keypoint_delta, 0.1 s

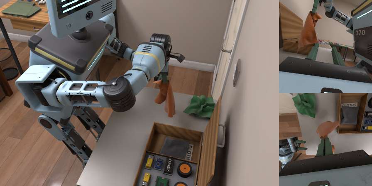R 106 786 920, 14 99 2, -10 3 -99, 2. L 64 942 1103, -27 -26 -93, -96 1 28, 44. Base. Camera 1096, -1 69 73, 100 2 0

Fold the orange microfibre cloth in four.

R473477508495501496494501505 L500500500 B500500500
